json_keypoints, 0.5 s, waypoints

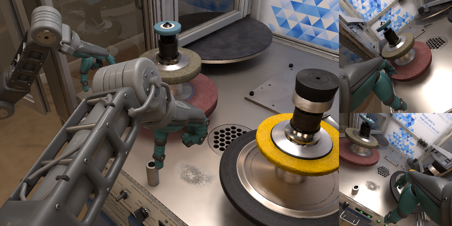R 421 -403 252, 0 0 -100, 100 -1 0, 82, tips 15 -2 124, 23 93 125, 6 97 125, -10 40 66. L 513 11 191, 0 0 -100, -100 1 0, 82, tips 15 2 124, 23 -93 125, 6 -96 125, -10 -40 66. Camera 109 -721 680, 54 58 -61, 72 -70 -4
{"right": {"points": [421.1, -403.5, 372.3, 370.0, -402.7, 252.4, 472.1, -404.1, 252.3], "thumb": [15.1, -2.5, 124.3], "index": [23.1, 92.6, 125.5], "middle": [6.1, 96.6, 125.4], "ring": [-10.1, 40.2, 65.7]}, "left": {"points": [512.3, 11.3, 310.9, 461.7, 11.1, 190.7, 563.7, 10.5, 191.1], "thumb": [15.1, 2.5, 124.3], "index": [23.1, -92.6, 125.5], "middle": [5.8, -96.5, 125.3], "ring": [-10.1, -39.9, 66.1]}}

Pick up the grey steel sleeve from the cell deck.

{"right": {"points": [428.6, -391.5, 371.3, 391.6, -389.5, 251.3, 465.7, -393.5, 251.4], "thumb": [15.1, 12.1, 124.5], "index": [23.9, 80.0, 125.4], "middle": [6.0, 80.1, 125.4], "ring": [-10.1, 40.2, 65.6]}, "left": {"points": [492.8, -2.8, 315.5, 455.0, -3.6, 194.9, 534.2, -3.4, 196.1], "thumb": [15.0, -9.7, 124.5], "index": [23.9, -82.9, 125.3], "middle": [5.8, -85.0, 125.4], "ring": [-10.1, -39.9, 66.0]}}
